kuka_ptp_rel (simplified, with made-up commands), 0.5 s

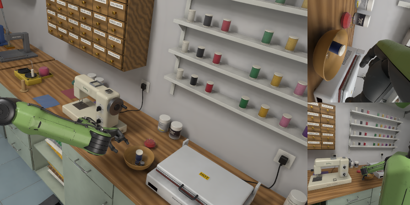R joints -30 74 118 -107 44, 269 -592 148, -56 -72 -42, 79 -62 1, 47, tips 15 4 123, 15 89 124, 6 43 74, -10 40 66. Torso joints 763. Camera -728 -587 984, 86 -12 -49, -6 -99 13

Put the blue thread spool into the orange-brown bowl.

PTP_REL {A1 -0.74, A2 0.53, A3 1.04, A4 -0.90, A5 0.50}
GRIP(47.1)
